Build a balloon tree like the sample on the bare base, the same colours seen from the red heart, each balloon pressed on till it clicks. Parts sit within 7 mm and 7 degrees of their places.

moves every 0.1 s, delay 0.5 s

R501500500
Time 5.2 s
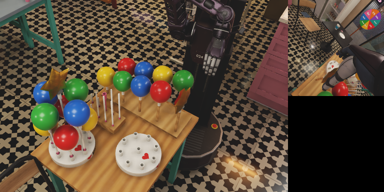C547 R581685467500600500466500406081t513490603i518589604m503590605r489590602l476588586e537636534

hold
Ri501500500r500491501l500498501
Rm501500500r500464495l502480506
Ri502500500m502500500r502446473l505455497
Rr502457456l506449473
Rl503468461
Rl502490471
Rl501499488
Rt500501500i500499500m500499500r500500496l501500495
R494502501t500512501i500485501m500488500
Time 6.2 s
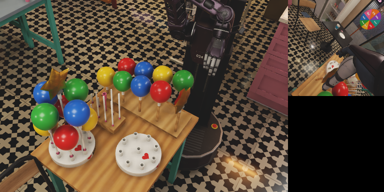C547 R581685467500600500466500406081t513490603i519589604m504590605r489565601l477575591e537636534

R482506501500500501500t500512501
R468510502500500502500t500514501i500487500m500488500l500500499
R457515503500500503500t500513500i500489500m500488500
R451518504500500504500t500513500i500488500m500488500e465510515
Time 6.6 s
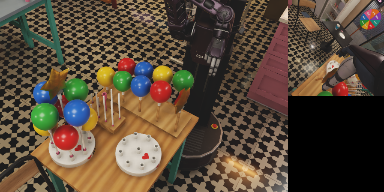C547 R581685467500600500466500406081t513489603i520589604m505590605r491533560l482533554e537636534

R449520505500500504500t500513500i500488500m500488500e464512517
R449521506499499504500t500511500i500495500m500488500e462517515
R449522506500500504500t500503500i500495500m500495500e456526511
R448523505500500504500t500503500m500495500
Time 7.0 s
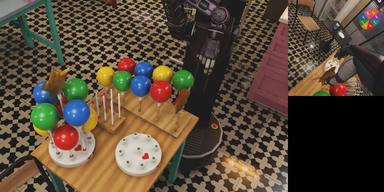C547 R574687468499600500466500406062t513502605i520574605m505578605r491533556l482533551e532637536

R449523505500500503500t500506499i500496499m500496499r500501499
R450523506499500504500t502527491i499487496m500486495r500500498l500500498
R450524506499500504500t501512497i499493499m500494498r500500499l500500499
R449524506500500504500t500494501i500503501m500503501l500500501e467540520
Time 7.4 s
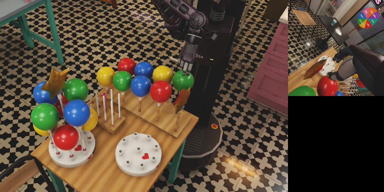C547 R553695470494600499467497406032t513517605i520561605m505563605r491533556l482533550e516643542

R450524506500500504500r500500501l500500501
R449525507500500504500t499489503e473545522
R451525507500500504500e478544523
R451526507500500503500e482544524
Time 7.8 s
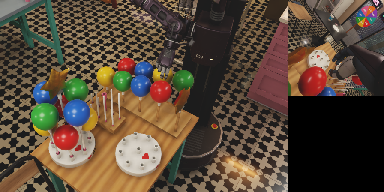C547 R530705474490599499467496406015t513527603i520555604m505555604r491534555l482533550e500655549

R451527507499500503500e487543523
R452526507e490541524
R455525507e494536521
R463521506e497527516
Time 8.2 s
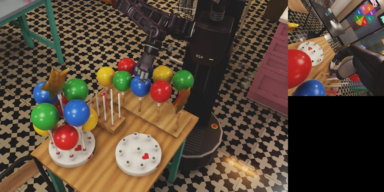C547 R511714477485599499467494406020t513524604i520557605m505557605r491533555l482533550e488672558

R472517505
R484510503
R494505501
hold
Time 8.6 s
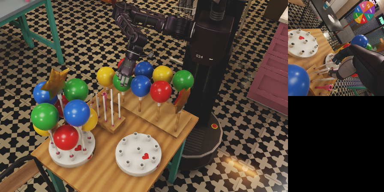C547 R488727481482598498468492406024t513521604i520557605m505557605r492533556l482533550e482690568

hold
hold
hold
hold
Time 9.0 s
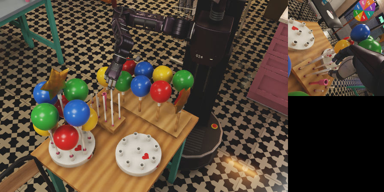C547 R475734484481598498468492406024t513521604i520557605m505557605r492533556l482533550e482698573

R502498499
hold
R502499500
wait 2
R499511500t500506500i500496500m500496500
R496522500
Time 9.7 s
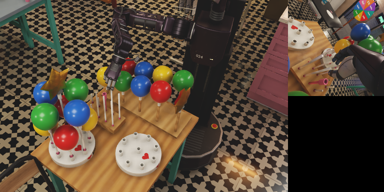C547 R475734484481598498468492406024t513521605i520557605m505557605r492533556l482533550e482698573

R495523500i500496500m500496500
R497517500t500505500i500495500m500495500
R500509500t500504500
Rt500504500i500495500m500495500
Rt500501500i500499500m500499500
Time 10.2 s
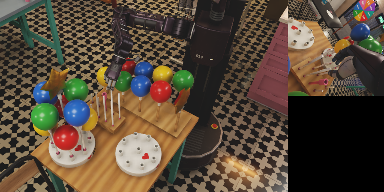C547 R475736484481598498468492406022t513522605i520557605m505557605r492533556l482533550e482699573

Rt500504498i500498499m500498499r500501499l501500499
Rt500501500i500499500m500499500r500501500l501500500
Rt500504499i500498500m500498500r500500499l500500499
Rr500500498l500500498
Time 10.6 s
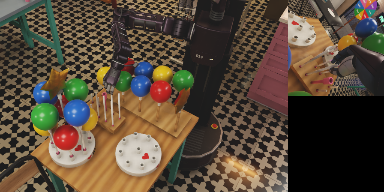C547 R473743484481598498468492406009t513529605i520551605m505551605r492533556l482533550e482700574

hold
Ri500498499m500498499r500500498
Rr500501498l500501498
R501498500t500503499
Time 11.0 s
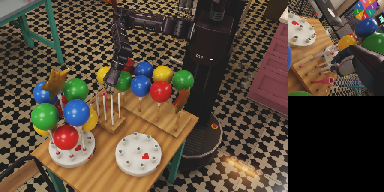C547 R473743484481598498468492406004t513532604i520548605m505548605r492534555l482533550e482700574

R501491500
R501482500r500500499
R501473499
R501470499
R501479500
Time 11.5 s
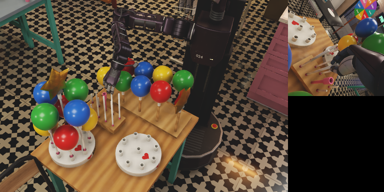C547 R473743484481598498468492406002t513533604i520547605m505548605r492534553l482533548e482700574

R501492500
R501499500501500500500
hold
hold
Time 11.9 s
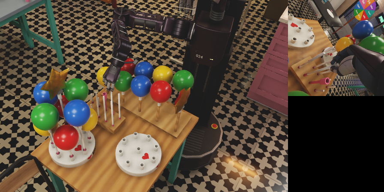C547 R473737484481598498468492406002t513533604i520547605m505547605r492534551l482534546e482699574

R505498495
R508496490500501501500
R511494484500502500500
R513493480500502500500
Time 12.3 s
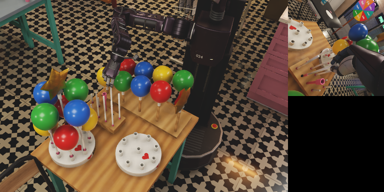C547 R473732484481598498468492406001t513533604i520547605m505547605r492534551l482534546e482698573

R516492473499503500500
R519490467499504500500
R522490460500505499500
R523490455500505499500
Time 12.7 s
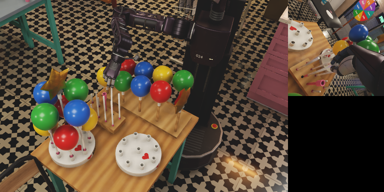C547 R474731482481598499468493406001t513533604i520547605m505547605r492534551l482534546e482696571

R523492451499506499500
R522493450499506500500
R520495449499506500500
R519496448499506500500
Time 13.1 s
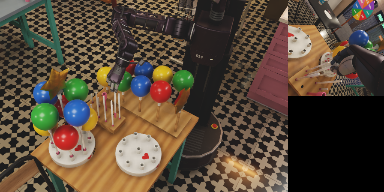C547 R479729473481598499464492407001t513533604i520547605m505547605r492534551l482534546e482689559

R516499450499506499500
R514501451498505500500e533501454
R511503456498504500500
R509503461499503500500
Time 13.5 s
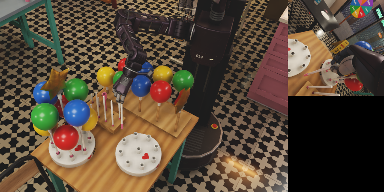C547 R488725451483598501456493411001t513533604i520547605m505547605r492534551l482534546e488682537

R507503469499503500500
R504503476
R502503482
R502503488
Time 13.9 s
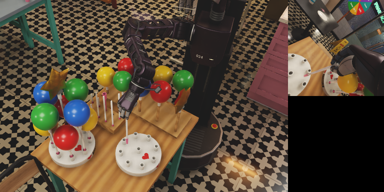C547 R494725429484599502448493415001t513533604i520547605m505547605r492534551l482534546e500681516

R502501494
hold
hold
hold
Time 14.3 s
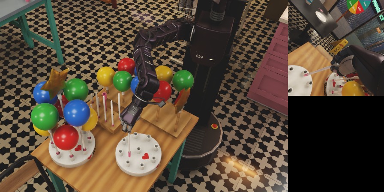C547 R497726416485599502445493417001t513533604i520547605m505547605r492534551l482534546e512685502

hold
hold
R500499502
hold
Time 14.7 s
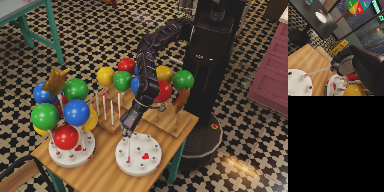C547 R497727411484599501445492417001t513533604i520547605m505547605r492534551l482534546e515687499

hold
hold
R501501500
R500504499
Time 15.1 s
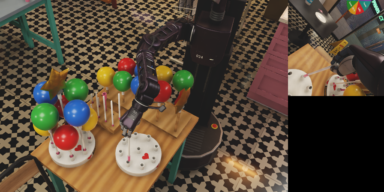C547 R497727412484599501445492417001t513533604i520547605m505547605r492534551l482534546e515687499

R499506499
R498508499
R499511500
R500514500
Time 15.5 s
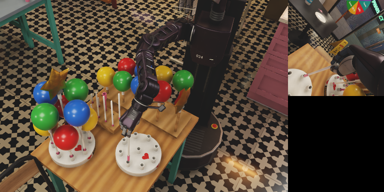C547 R496727412484599501445492417001t513533604i520547605m505547605r492534551l482534546e515687499

R501510500
hold
R502499501
hold
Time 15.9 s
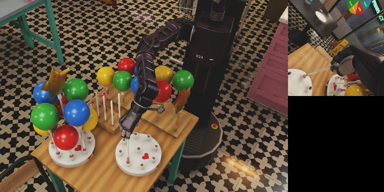C547 R495730411484599501445492417001t513533604i520547605m505547605r492534551l482534546e515689499

hold
R502503502
R503507502499500501500
R502508502
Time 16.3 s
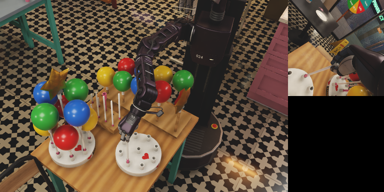C547 R495734411484599501445492417001t513533604i520547605m505547605r492534551l482534546e515691498

R502507502
hold
R501501501
hold
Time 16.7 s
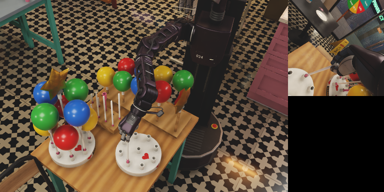C547 R495734411484599501445492417001t513533604i520547605m505547605r492534551l482534546e514691499

hold
Rt501502499
Rt500501500i499500500m500499500
Rt500499500i500501500m500501500
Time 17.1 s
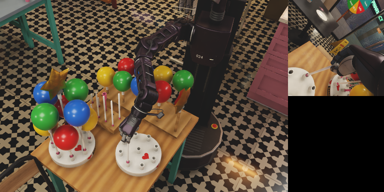C547 R496738412483599500445491417001t513533604i520547605m505547605r492534551l482534546e513692499

Rt500497500i500503500m500504500
Rt500495500i501505500m500506500
hold
Rt500496500i500503500r500500502l500500501
Rt500497500i500502500r500499502l500499502
Rr500499503l501499502
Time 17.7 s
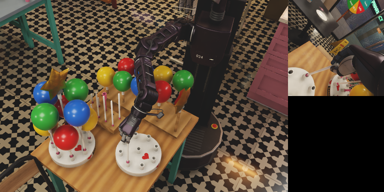C547 R496738412483599500445491417002t513533604i520547605m505547605r492534551l482534546e513692499

Rt500498500r500500502l501499502
Rr500500502
Rl500500501
Rr500500501l500500501
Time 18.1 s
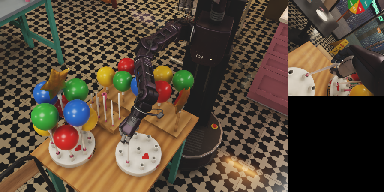C547 R496738412483599500445491417012t513528604i520552605m505553605r492534551l482534546e513692499

hold
hold
hold
hold
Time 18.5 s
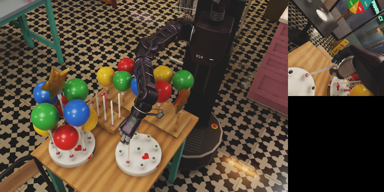C547 R496738412483599500445491417016t513525604i520553605m505553605r492534554l482532549e513692499

hold
hold
hold
R502489501t500496500i500504500m500504500
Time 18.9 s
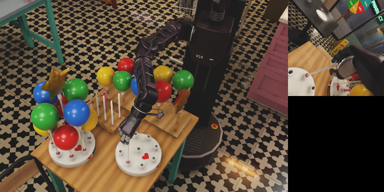C547 R496738412483599500445491417016t513525604i520553605m505553605r492534555l482532550e513692499

R502478501
R501472502e504484501
R501473506500501501500e501483504
R498477516
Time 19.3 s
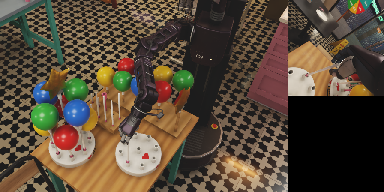C547 R496738412483599500445491417016t513525604i520553605m505553605r492534555l482532550e513692499

R495484527500501500500
R490487539501501500500
R487488547501502500500
R483489550
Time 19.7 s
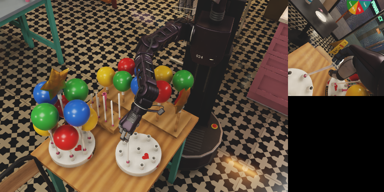C547 R496731412483599500445491417023t513522604i520557605m505557605r492534555l482532550e514688500

R480492551501502500500e469492546
R477495550501502500500e472496546
R474496550501502500500e474501547
R470498549501502500500e476508547
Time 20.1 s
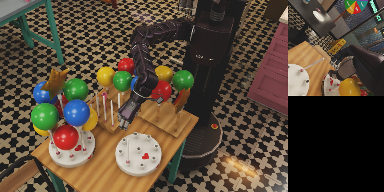C547 R494724420483599500444490418024t513521604i520557605m505557605r492534555l482532550e506681509

R468501546501502500500e480511545
R466505544501502500500
R465508543501502500500
R463512540501502501500
